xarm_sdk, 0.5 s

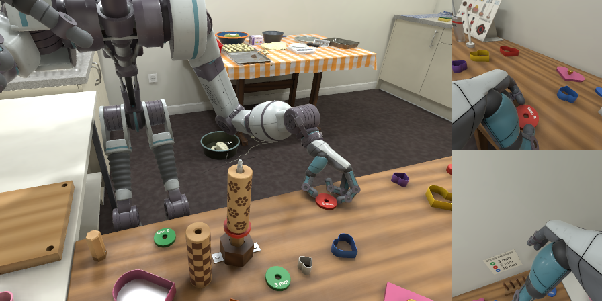R 652 -79 467, 35 69 -63, 90 -43 4, 119, tips 21 -14 152, 30 130 154, 6 130 155. L 559 459 9, 51 -44 -74, -65 -76 0, 29, tips 24 -24 135, 25 -91 136, 8 -54 92. Camera 1022 5 539, -80 28 -54, 32 95 1
right.set_servo_cartesian([651.7, -78.7, 467.0, 176.4, -50.8, 67.5])
right.set_gripper_position(850)
right.move_thumb(21.3, -13.5, 151.9)
right.move_index(29.9, 129.6, 153.6)
right.move_middle(5.7, 130.2, 154.5)
left.set_servo_cartesian([558.6, 459.0, 8.6, 180.0, -42.4, -40.3])
left.set_gripper_position(204)
left.move_thumb(24.1, -23.8, 135.5)
left.move_index(24.9, -91.5, 135.9)
left.move_middle(8.3, -54.1, 92.2)

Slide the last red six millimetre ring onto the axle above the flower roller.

left.set_servo_cartesian([558.6, 459.2, 33.0, 180.0, -42.4, -40.4])
left.set_gripper_position(97)
left.move_thumb(24.8, -37.8, 129.6)
left.move_index(26.5, -78.0, 130.8)
left.move_middle(8.4, -54.1, 84.0)
